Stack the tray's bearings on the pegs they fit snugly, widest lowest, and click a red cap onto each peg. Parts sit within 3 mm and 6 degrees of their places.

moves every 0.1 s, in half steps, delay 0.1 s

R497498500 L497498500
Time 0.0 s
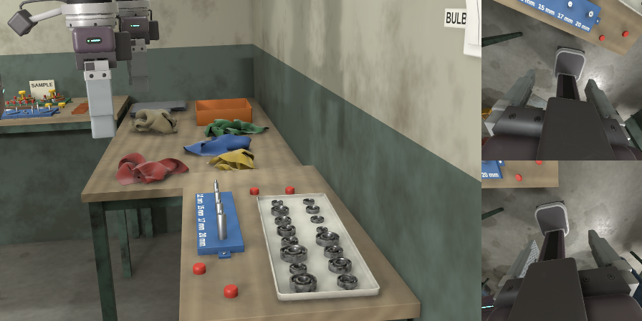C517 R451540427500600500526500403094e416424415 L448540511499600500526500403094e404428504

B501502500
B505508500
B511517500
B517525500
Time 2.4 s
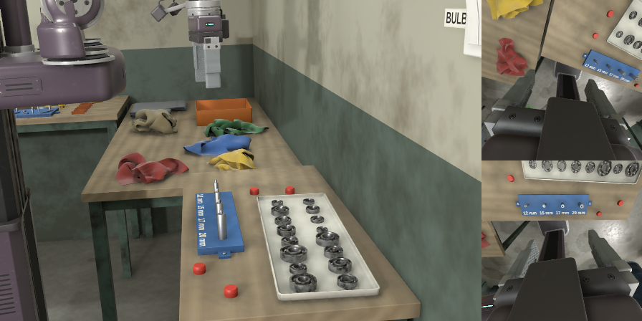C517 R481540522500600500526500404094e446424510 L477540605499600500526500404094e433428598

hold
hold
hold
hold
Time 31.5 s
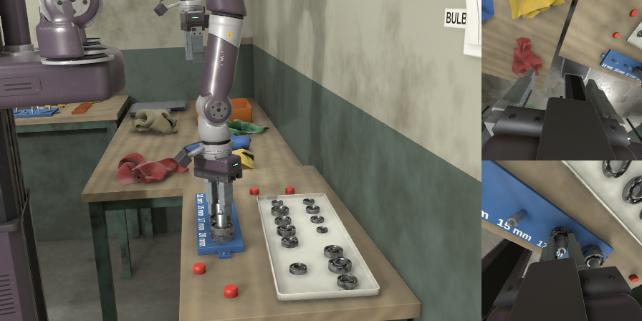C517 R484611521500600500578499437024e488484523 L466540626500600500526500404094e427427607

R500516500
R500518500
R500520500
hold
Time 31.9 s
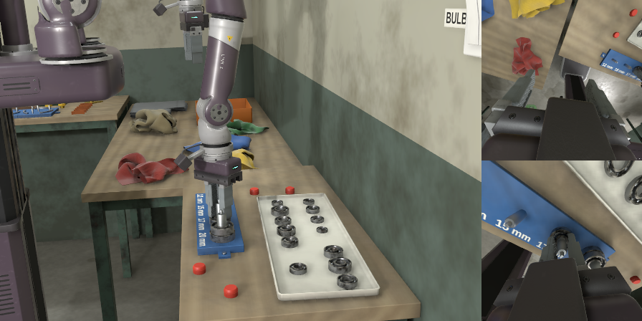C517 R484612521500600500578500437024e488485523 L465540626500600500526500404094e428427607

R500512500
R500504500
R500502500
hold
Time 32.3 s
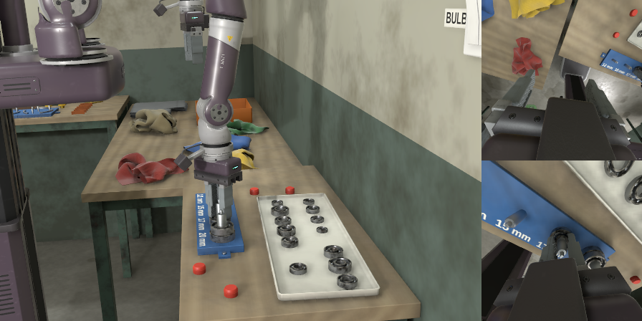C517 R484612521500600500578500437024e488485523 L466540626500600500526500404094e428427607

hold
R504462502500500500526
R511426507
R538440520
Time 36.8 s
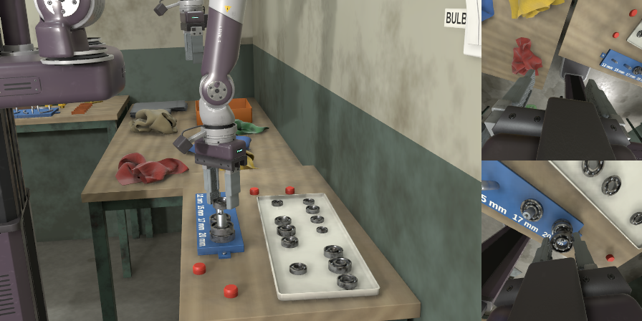C517 R486598501500600500578500437041e489471502 L466540626500600500526500404094e427427607

hold
hold
R497508500
R496518498
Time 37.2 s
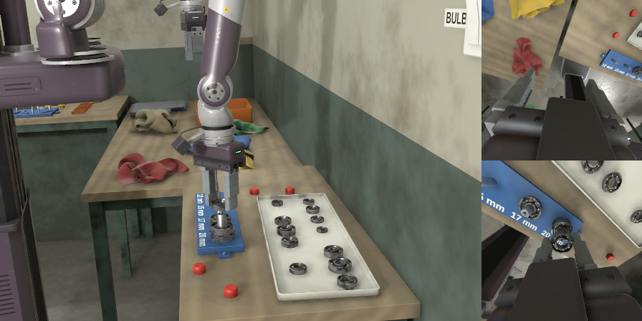C517 R486598501500600500578500437041e489471502 L466540626500600500526500404094e427427607

R497520500
R497516500
R499512498
R499510498
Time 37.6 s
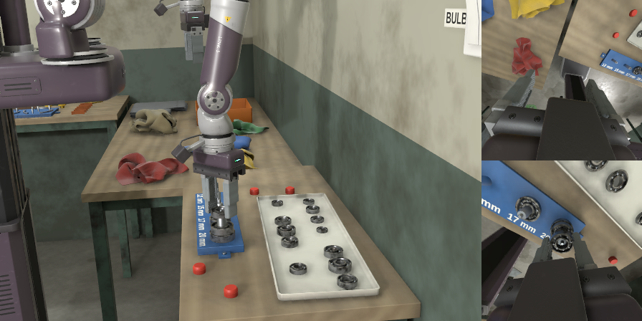C517 R485603501500600500578500437041e490476502 L466540626500600500526500404094e427427607

R497508500
hold
hold
hold
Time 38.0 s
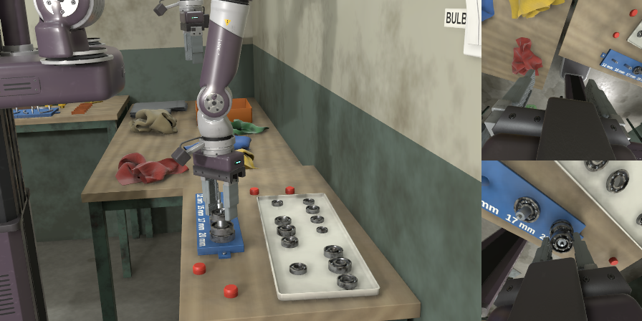C517 R485604501500600500578499437041e491477502 L466540626500600500526500404094e427427607

R497504500500500500510
R497504500500500500505
hold
R500500500
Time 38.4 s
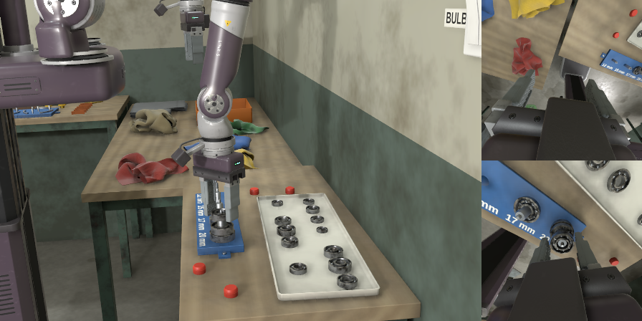C517 R485604501500600500578500437046e491477502 L466540626500600500526500404094e427427607

R499496498
R497482500
R498470501
R498478501
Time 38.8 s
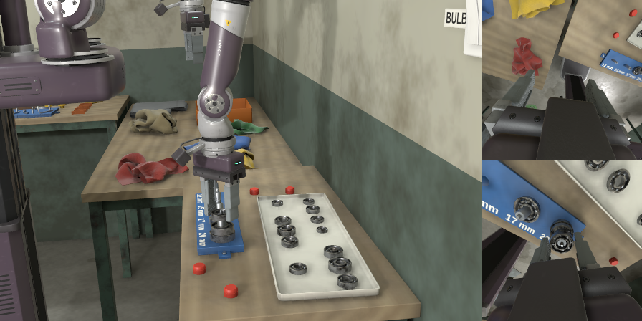C517 R485603501500600500578500437046e490476502 L466540626500600500526500404094e427427607

hold
R499498498
hold
R497498500500500500478
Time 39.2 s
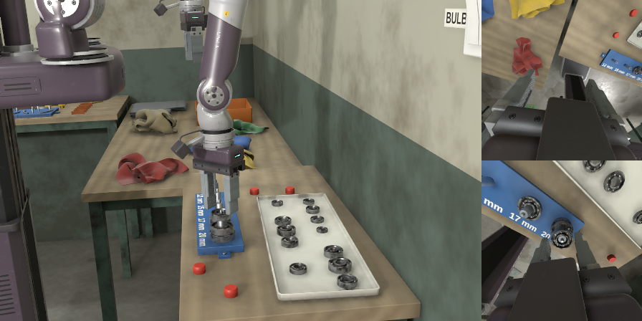C517 R486600501500600500578500437046e490473502 L466540626500600500526500404094e427427607

hold
hold
hold
R500500500
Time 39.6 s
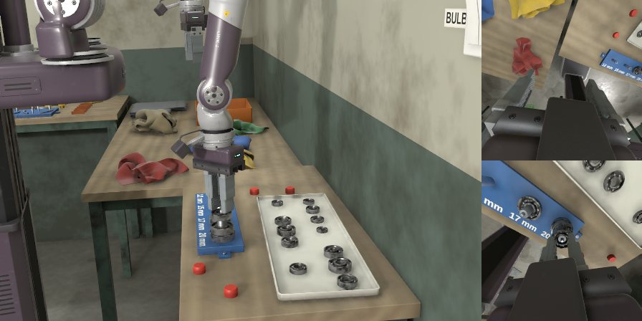C517 R485600501500600500578500437024e490473502 L466540626500600500526500404094e427427607

R500508500
R497518500
R497524500
R497530500
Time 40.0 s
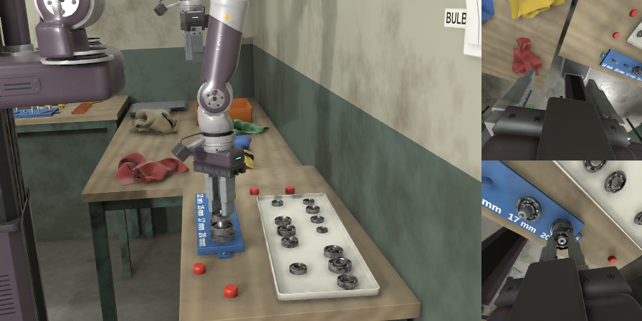C517 R486602501500600500578500437024e490475502 L466540626500600500526500404094e427427607

R499534498
R499532498
R499524498
hold
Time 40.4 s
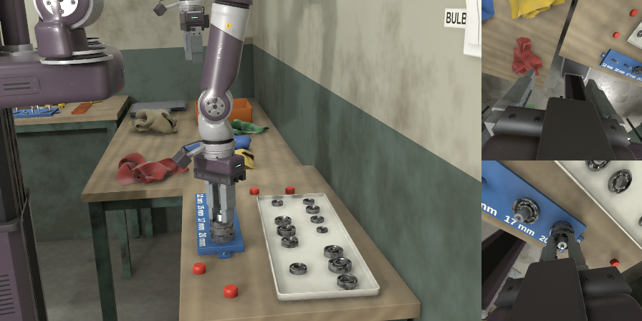C517 R486605501500600500578500437024e491479502 L466540626500600500526500404094e427427607

R499512498
R497504500
R497502500
hold
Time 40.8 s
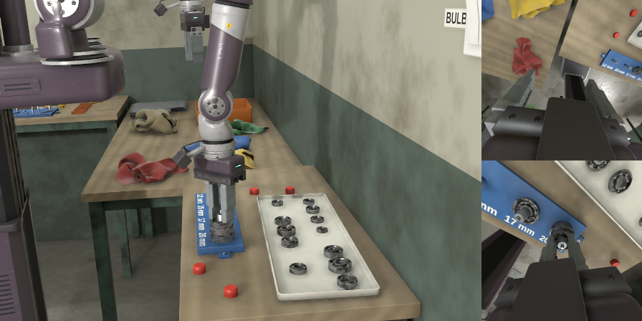C517 R486605501500600500578500437024e491478502 L466540626500600500526500404094e427427607

hold
R509464492500500500526
R525434484
R551450467
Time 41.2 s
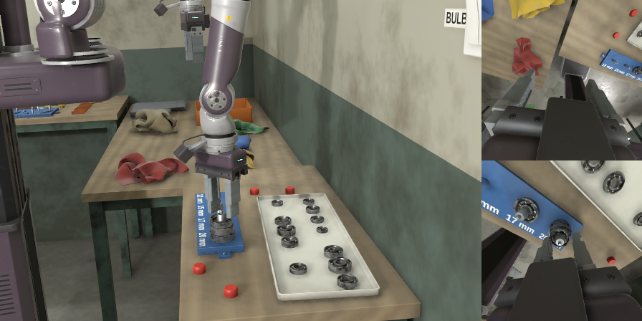C517 R487600500500600500578500437050e490475501 L466540626500600500526500404094e427427607

R573482456
R582506451
R583518450
R582524451
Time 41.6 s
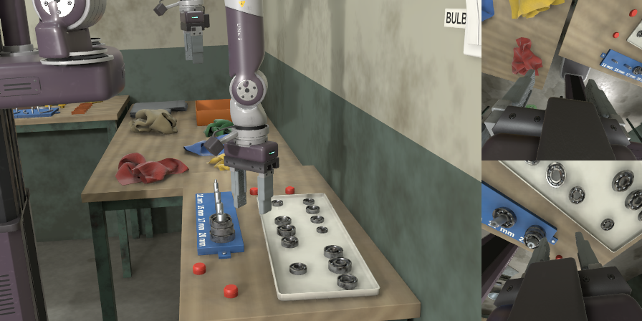C517 R503597491500600500578500437050e491471494 L466540626500600500526500404094e427427607

R579526451
R577528452
R577530452
R577532452
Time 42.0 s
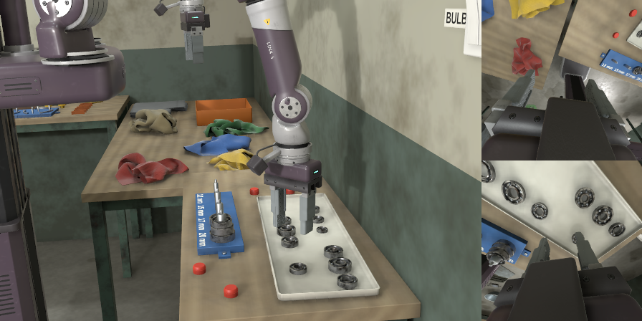C517 R521604480499600500578501437050e495481487 L466540626500600500526500404094e427427607

R576534456
R565530462
R551522470
R525510484
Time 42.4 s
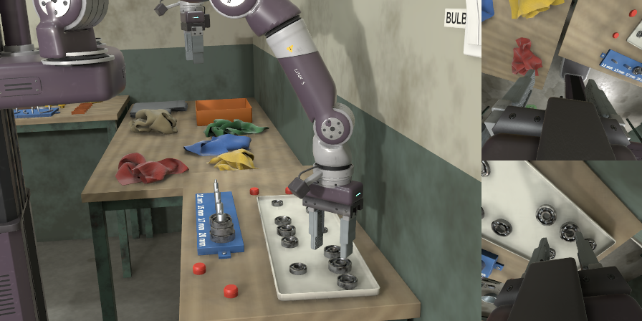C517 R537611471499600500578501437050e498496482 L466540626500600500526500404094e427427607

R506502495
hold
hold
hold
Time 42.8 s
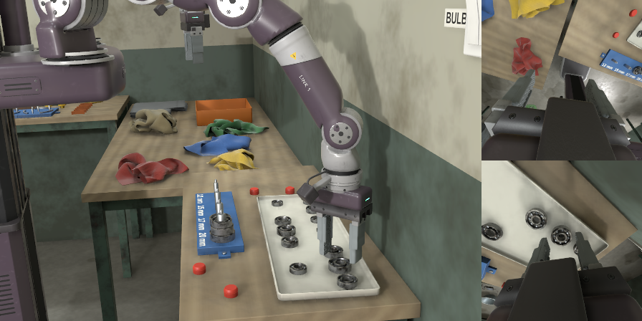C517 R539612469500600500578500437050e498500481 L466540626500600500526500404094e427427607

hold
R500498503
hold
hold
hold
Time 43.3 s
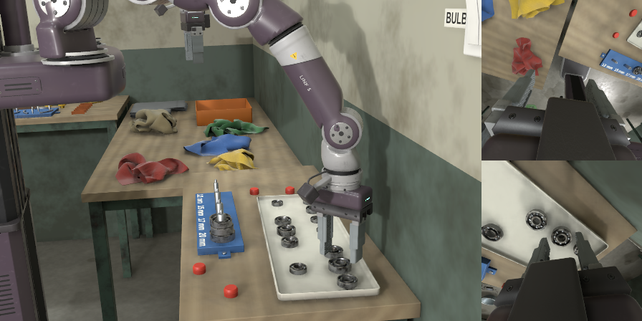C517 R539612470500600500578500437050e498500481 L466540626500600500526500404094e427427607

R497510503
R497524503
R497524500
R497516500
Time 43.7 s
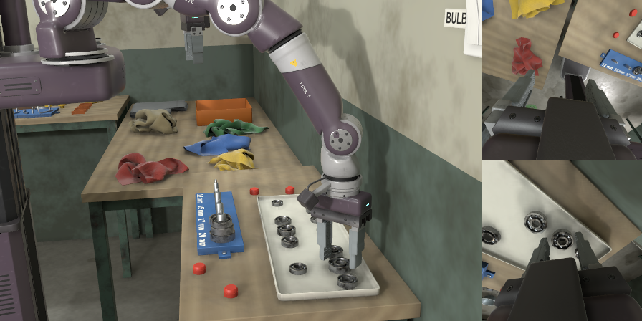C517 R539616470500600500578500437050e498503482 L466540626500600500526500404094e427427607

R497508500
hold
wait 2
R498498501
R498498501500500500479
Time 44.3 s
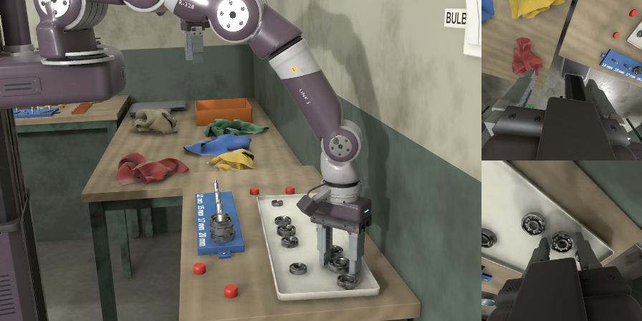C517 R539618470500600500578500437050e498505481 L466540626500600500526500404094e427427607

hold
hold
hold
R497494503
R491476508
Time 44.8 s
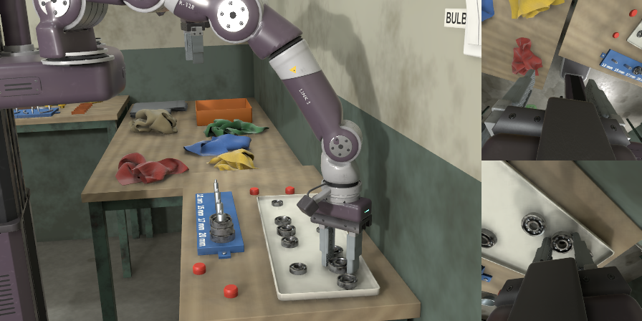C517 R539618470500600500578500437040e498506481 L466540626500600500526500404094e427427607

R483456517
R463452543500500500500
R444458569
R436464582
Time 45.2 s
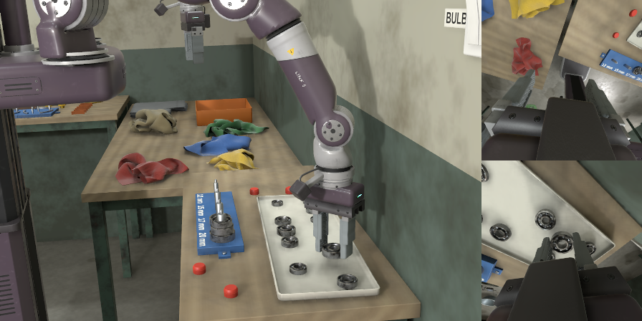C517 R535611474501600500578499437040e498495484 L466540625500600500526500404094e427427607

R433472584
R431478583
R431480583
R430482584
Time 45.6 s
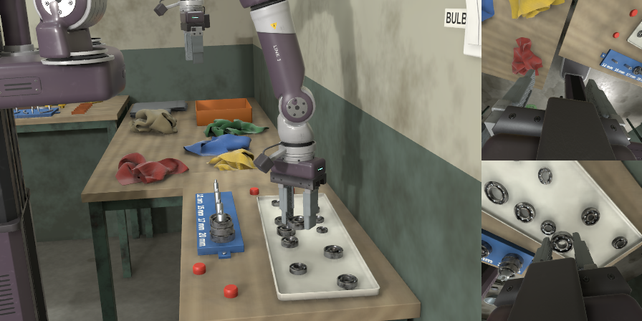C517 R521605492501600499578499437040e496482495 L466540626500600500526500404094e427427607

R430484584
R430488584
R430490584e493482575 Le500500500
R431490583e498484584 Le500502500
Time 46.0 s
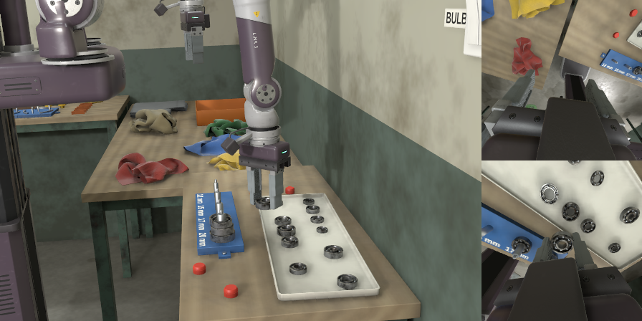C517 R506601511501600500578499437040e492475510 L466540626500600500526500404094e427427607

R431492583e486490588 Le500504500
R431496583e468496588
R434498583e458500586
R442502571e460504574
